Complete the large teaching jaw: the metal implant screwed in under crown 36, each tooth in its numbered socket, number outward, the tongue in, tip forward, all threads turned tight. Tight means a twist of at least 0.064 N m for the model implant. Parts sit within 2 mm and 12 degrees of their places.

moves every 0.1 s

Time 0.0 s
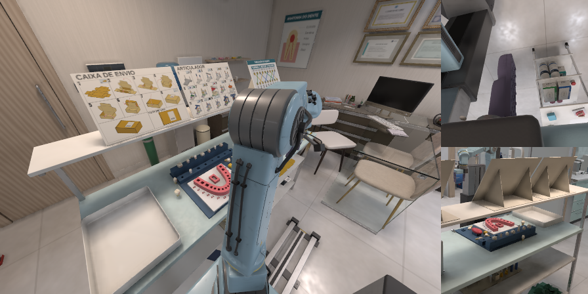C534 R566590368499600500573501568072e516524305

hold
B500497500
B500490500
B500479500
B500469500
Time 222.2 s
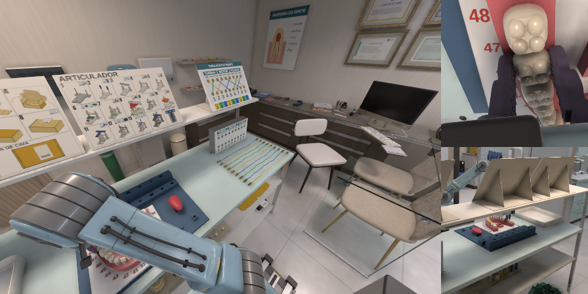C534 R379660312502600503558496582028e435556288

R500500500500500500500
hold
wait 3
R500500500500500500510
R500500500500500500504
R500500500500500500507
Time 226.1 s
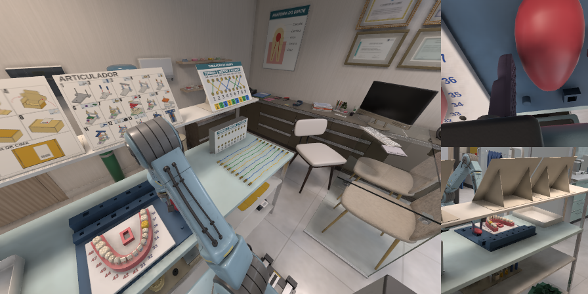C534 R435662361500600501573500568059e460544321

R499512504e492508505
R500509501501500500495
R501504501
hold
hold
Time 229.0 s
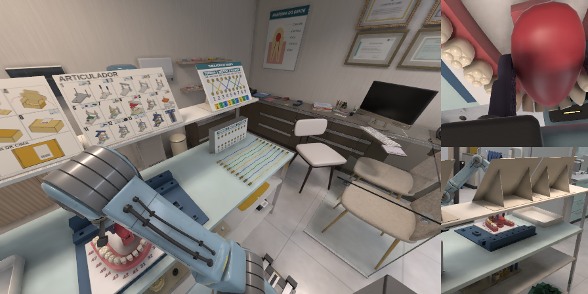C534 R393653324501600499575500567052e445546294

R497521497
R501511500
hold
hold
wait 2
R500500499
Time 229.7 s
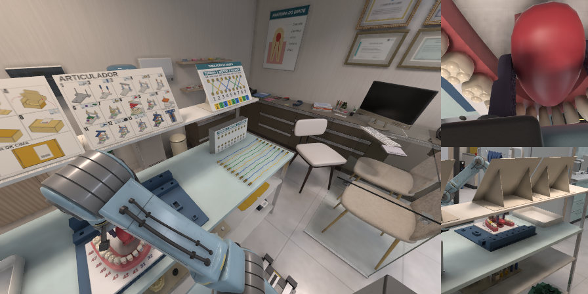C534 R392657324500600499575500566052e442549295

R499501499500500499500
R499503499
R500505500
R501505500
R500505500
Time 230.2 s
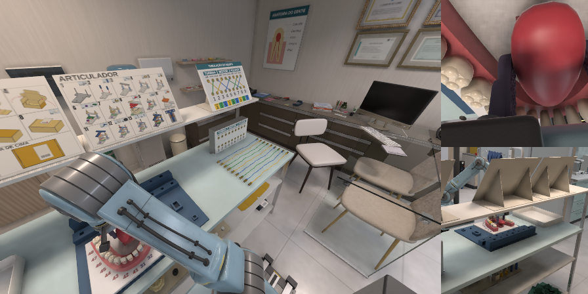C534 R392659324501600499575500566052e441550295

R500505500
R500506500
R500506500
R500505500
R499504500
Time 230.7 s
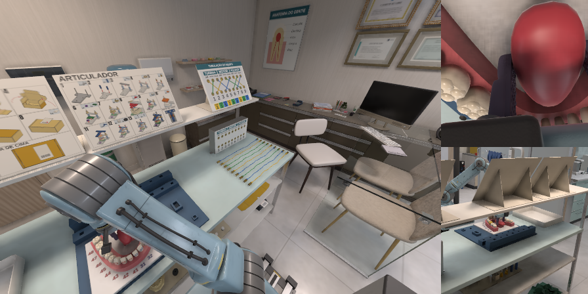C534 R392662324501600499575500566052e440552296

R499503500
hold
R500502500
R500501500499499500500
hold
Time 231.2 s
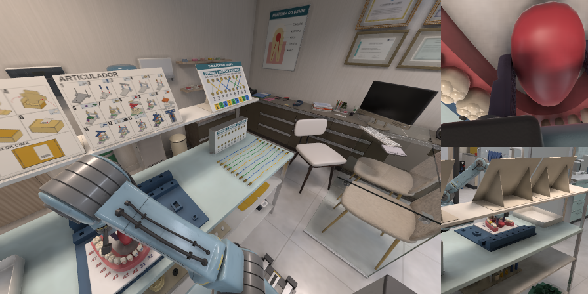C534 R392662324501600500575499566052e439552295

hold
R500500500500500500500
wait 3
R500500500500500500510
R500500500500500500504
R500500500500500500503
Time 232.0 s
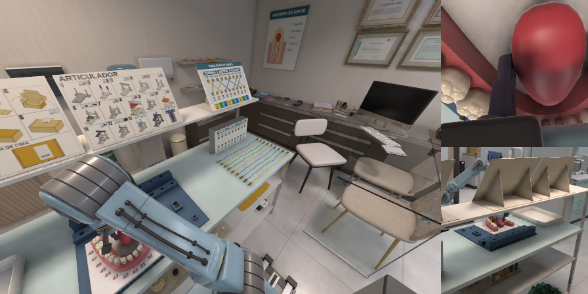C534 R392662324502600500574499567062e439552295

R500501500
R500501499499500500503
R500496497
R500488493
R502479485499500499500
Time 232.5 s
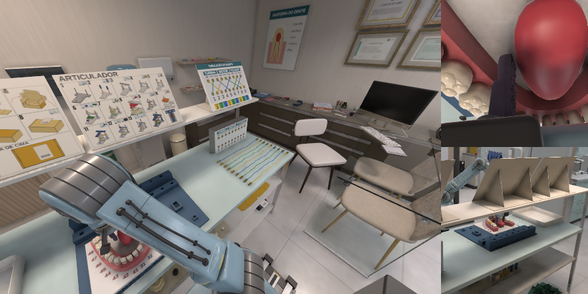C534 R392660322502600499574500567060e441551295

R503472477498500499503
R504466470498500498500
R504462466497500498500
R504460464497499498500
R505460464497500497504
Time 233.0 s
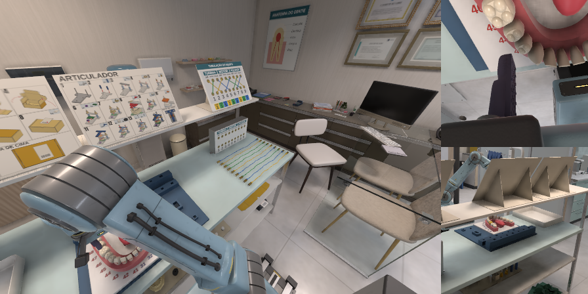C534 R395641306505600495574500567063e452540285

R504460464497500497500
R504461465497500498500
R505460465497499498500
R505460464497499497503
R504461465497500497500
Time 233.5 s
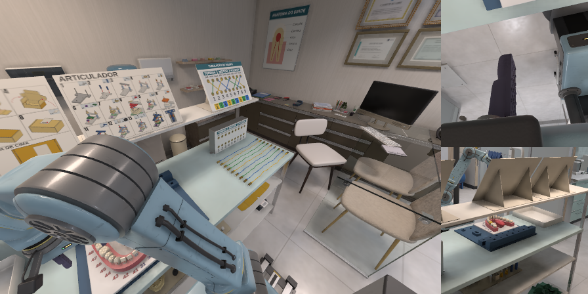C534 R397619287509599490574500567070e464532279

R503461465497500498500
R504463466497500498500
R504469469497500498500
R503479476497500498500
R502489483
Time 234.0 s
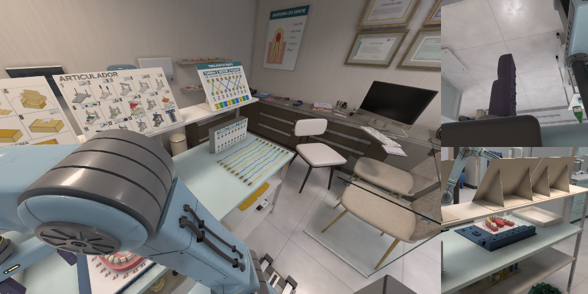C534 R399601270513598485574500567070e471529276

R501496490499499499500
hold
hold
hold
hold
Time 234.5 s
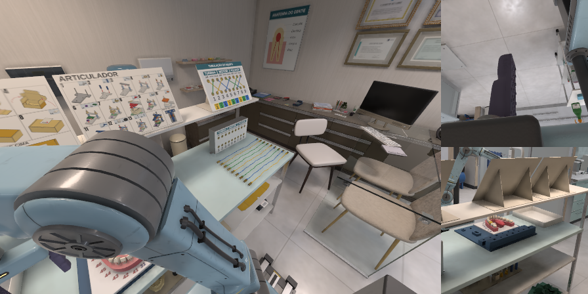C534 R400600267514598485574500568070e471529275

hold
hold
hold
hold
hold
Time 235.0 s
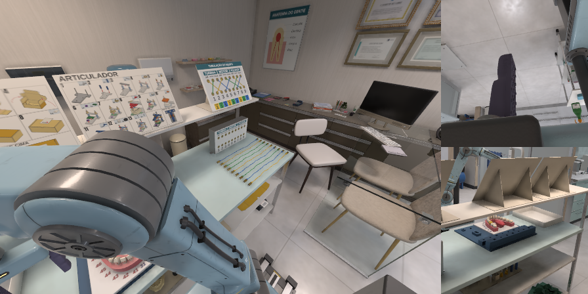C534 R400600267514598484574500568070e471529275

done
